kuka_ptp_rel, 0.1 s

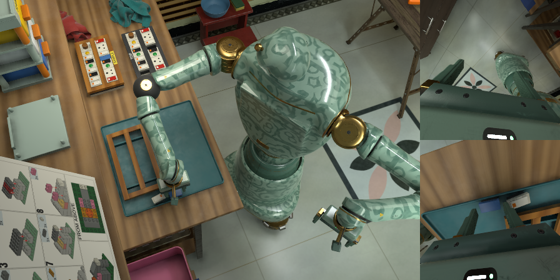R joints 99 30 -110 94 -118 83 -18, 511 -148 819, 1 -1 -100, 86 -52 1, 57. L joints 63 93 -43 135 138 -118 83, 329 379 987, 0 0 -100, 0 -100 0, 110. Torso joints 270. Base. Camera 823 264 2214, -36 -29 -89, -64 77 1

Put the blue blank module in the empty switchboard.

R: PTP_REL {A1 -0.57, A2 -0.15, A3 -0.15, A4 -0.24, A5 -0.31, A6 -0.53, A7 0.09}
L: PTP_REL {A1 0.00, A2 0.06, A3 -0.01, A4 0.03, A5 -0.01, A6 0.07, A7 -0.05}
